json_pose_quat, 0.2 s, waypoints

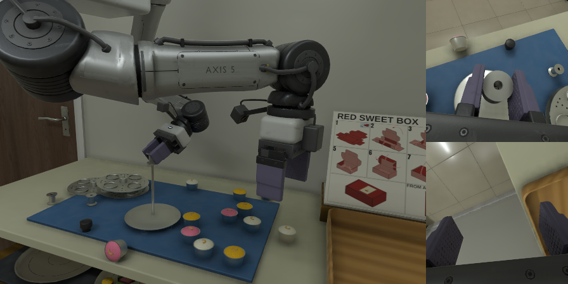R 517 25 266, 0 0 -100, 0 100 0, 94. L 97 136 204, -22 -80 -56, -97 26 0, 31. Base. Camera 676 -398 426, -56 80 -23, 81 58 4
{"right": {"position": [0.517, 0.025, 0.266], "rotation": [0.000, 0.000, 1.000, 0.000], "gripper": 0.094}, "left": {"position": [0.097, 0.136, 0.204], "rotation": [0.372, 0.539, -0.700, 0.283], "gripper": 0.031}, "base": [0.000, 0.000, 0.000]}

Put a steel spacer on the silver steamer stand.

{"right": {"position": [0.517, 0.026, 0.266]}, "left": {"position": [0.097, 0.138, 0.200], "rotation": [0.385, 0.533, -0.694, 0.295], "gripper": 0.027}}
